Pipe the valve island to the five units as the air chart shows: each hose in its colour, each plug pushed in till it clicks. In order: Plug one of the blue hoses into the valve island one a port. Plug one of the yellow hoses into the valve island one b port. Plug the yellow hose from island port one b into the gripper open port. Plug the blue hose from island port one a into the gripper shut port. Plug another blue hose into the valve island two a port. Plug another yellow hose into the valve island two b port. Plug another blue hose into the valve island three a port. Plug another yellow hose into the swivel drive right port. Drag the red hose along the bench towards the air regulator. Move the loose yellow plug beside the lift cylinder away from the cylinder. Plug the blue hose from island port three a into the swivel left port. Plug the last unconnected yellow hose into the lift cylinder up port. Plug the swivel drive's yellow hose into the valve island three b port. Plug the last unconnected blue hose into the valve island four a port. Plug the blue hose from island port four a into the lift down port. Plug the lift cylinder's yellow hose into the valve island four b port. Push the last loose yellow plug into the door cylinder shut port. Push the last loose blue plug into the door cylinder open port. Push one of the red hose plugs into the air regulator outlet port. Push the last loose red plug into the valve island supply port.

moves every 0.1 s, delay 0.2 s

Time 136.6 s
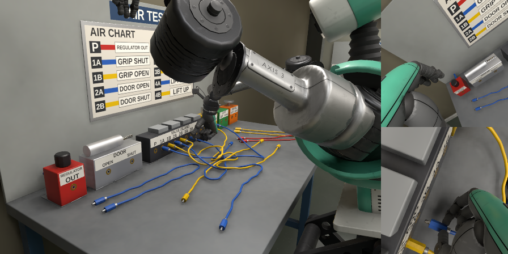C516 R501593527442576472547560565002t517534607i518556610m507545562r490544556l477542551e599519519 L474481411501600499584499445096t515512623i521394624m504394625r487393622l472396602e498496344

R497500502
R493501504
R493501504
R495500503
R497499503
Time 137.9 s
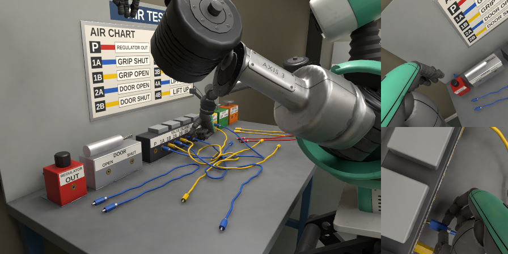C516 R498593529442576472547560565002t517534607i519556610m507545563r490544556l478542551e596520518 L474481411501600499584499445096t515512623i521394624m504394625r487393622l472396602e498496344

hold
R498499502
R496499503
R495499504
R493499505
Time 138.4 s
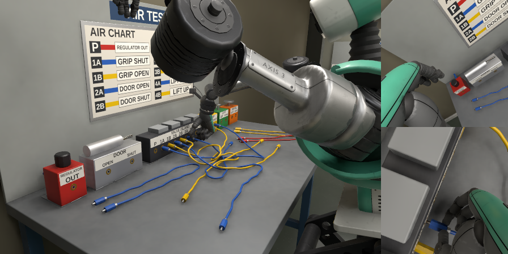C516 R498593529442576472547560565002t517534607i518556610m507545563r490544556l478542551e596520518 L474481411501600499584499445096t515512623i521394624m504394625r487393622l472396602e498496344

R492499506
R491499507
hold
R494499504
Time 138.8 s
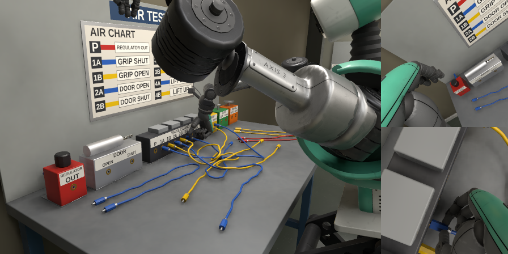C516 R497593530442576472547560565001t516534607i518557610m507545563r490544556l478542551e594521517 L475481410501600499584499445096t515512623i521394624m504394625r487393622l472396602e498496344

hold
hold
R499499501500500500500
R503500498
R503500498
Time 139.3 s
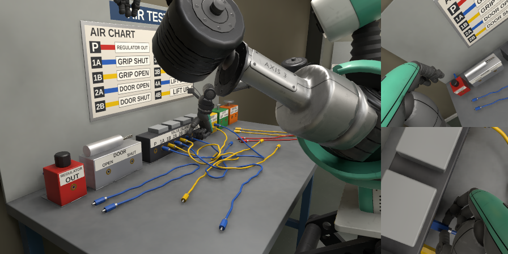C516 R496593530442577472547560565001t516535606i518557610m507545563r490544556l478542551e593521517 L475481410501600500584499445096t515512623i521394624m504394625r487393622l472396602e498496344

hold
hold
Rt502519488i504480485
R502500499500501501500t500507497i501492496
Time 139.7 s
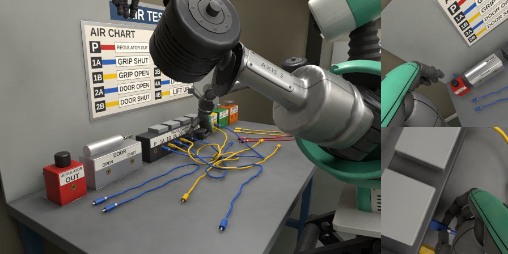C516 R497593530442576472547560565001t517534607i518556610m507545563r490544556l478542551e594520518 L474481411501600499584499445096t515512623i521394624m504394625r487393622l472396602e497496344

Rt500499500i500501500
R502498499
R505492499t500498500i500502500
R510485498t500497500i500502500
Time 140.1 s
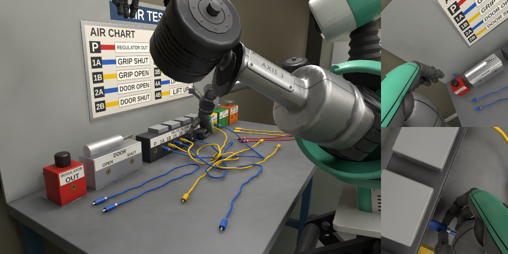C516 R497593530441576472547560565002t517533607i518557610m507545563r490544556l478542551e595520518 L474481411501600499584499445096t515512623i521394624m504394625r487393622l472396602e497496344

R519479492500499499500t499494501i499507499m500499502r500499501l500499501e521486505
R529477487501499498500t499491500i498512498m500499505r500498505e528483506
R537479488504497497500t499490499i498512498m500498507r500499504l501498505
R541484495508496495500t500495499i499507499m500499507r500498506l501499504
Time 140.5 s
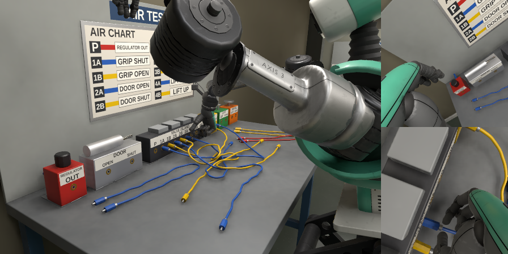C516 R500589529441576472547560565006t517531607i518559610m507545563r490544556l478542551e600517519 L474481411501600499584499445096t515512623i521394624m504394625r487393622l472396602e498496344

R535492507512494493500m500500506r500500504l501499506
R527499518515493491500
R522503523517492491500r500500502l500499504
R521503524517492492500l500500502
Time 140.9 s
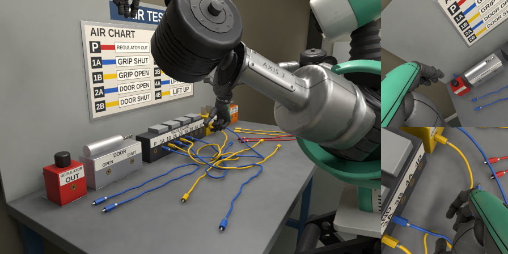C516 R516582527447582478546550573021t517522607i517572608m507543572r490541562l478540556e612513521 L474481411501600499584499445096t515512623i521394624m504394625r487393622l472396602e498496343

R521503523517492493500m500500501r500499501
R521503523517492494500r500499501e515506503
R520503522517492495500e516509503
R518504520515493496500r500499501e516509503
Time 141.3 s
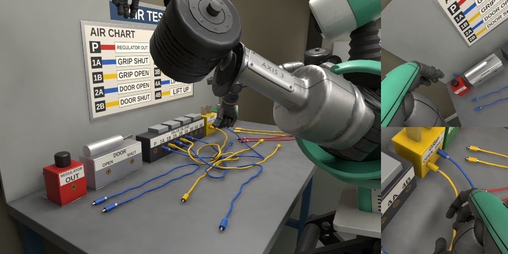C516 R526583537459591493541525587021t517522607i517572608m507543574r490541564l478539559e617512522 L474481411501600499584499445096t515512623i521394624m504394625r487393622l472396602e498496343

R514503515512495497500r500500501e513511501
R510502510508497498500
R505501505504498499500
hold
